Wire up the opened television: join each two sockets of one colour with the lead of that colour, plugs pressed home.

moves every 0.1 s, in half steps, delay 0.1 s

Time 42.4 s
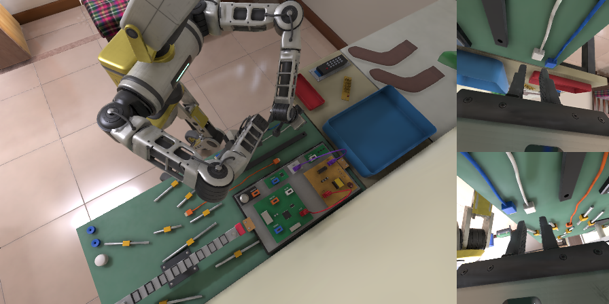C569 R496704318443575466549498413024e493631282 L581704368557575534447502585024e550622410

hold
hold
hold
R502514501 L500514500
R503524499501500498500 L499524497498498499500
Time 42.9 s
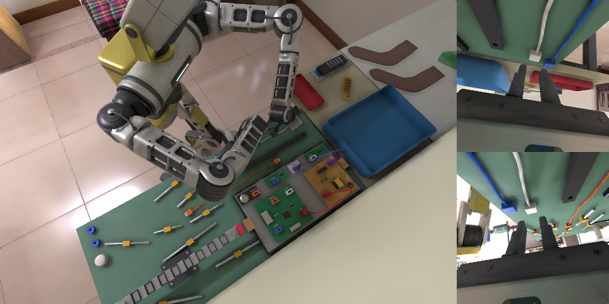C569 R495705318441573465551500414024e494633282 L580705369559573535449500586024e550623409

R501526498 L499526497
R501520498 L501520498
R500518500 L500520500
R500516500 L500516500e502522501
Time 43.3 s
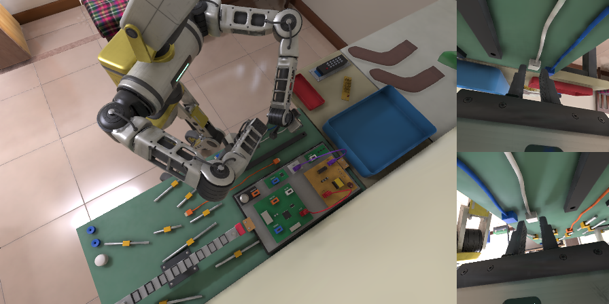C569 R496710318442573465551500414024e494635283 L580709369559573535448501586024e550627408

R500510500 L500510500
R499504502
hold
R500500500500500500476 L500500500500500500476
